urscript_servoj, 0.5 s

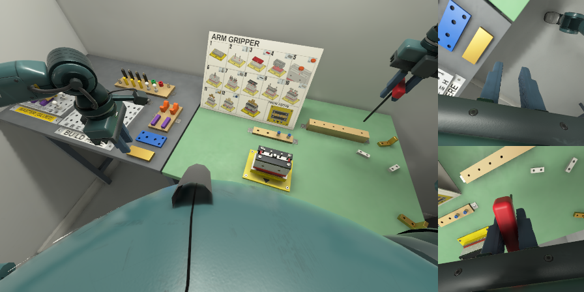R joints 69 76 -55 84 -96 104 44, 433 -512 256, 0 1 -100, -61 -79 -1, 17. L joints 91 54 -97 118 -92 85 -26, 399 211 182, 0 0 -100, -100 -1 0, 24. Torso joints 492. Base. Head -6 55. Camera 101 -8 559, 57 -6 -82, -11 -99 0
servoj([1.2002, 1.3209, -0.9566, 1.4731, -1.6810, 1.8113, 0.7669]) # right
rq_move(216) # right
servoj([1.5883, 0.9448, -1.6850, 2.0531, -1.6100, 1.4795, -0.4549]) # left
rq_move(199) # left
set_torso([0.492])
set_base([0.000, 0.000, 0.0000])
set_head([-0.1079, 0.9583])

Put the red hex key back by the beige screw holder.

servoj([1.1536, 1.1664, -1.0103, 0.9677, -1.7991, 1.6174, 0.1965]) # right
rq_move(255) # right
set_base([0.000, 0.000, -0.0001])
set_head([-0.1079, 0.9572])
